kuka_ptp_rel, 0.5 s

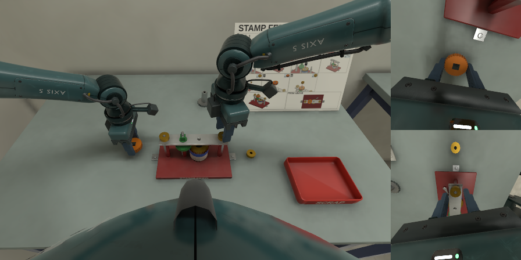R joints 111 22 -121 104 -75 65 148, 424 -74 129, 0 -1 -100, -96 -27 0, 36. L joints 97 38 -124 99 -88 60 -31, 455 197 26, 0 0 -100, -100 -2 0, 49. Torso joints 437. Base. Head 0 50. Camera 106 0 511, 64 0 -76, 0 -100 0

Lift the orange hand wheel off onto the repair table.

R: PTP_REL {A1 -1.66, A2 -0.41, A3 -1.04, A4 -0.38, A5 -1.69, A6 -1.49, A7 0.48}
L: PTP_REL {A1 -1.52, A2 -0.53, A3 -0.32, A4 -0.98, A5 -0.94, A6 -1.15, A7 0.14}
L: GRIP(39.7)
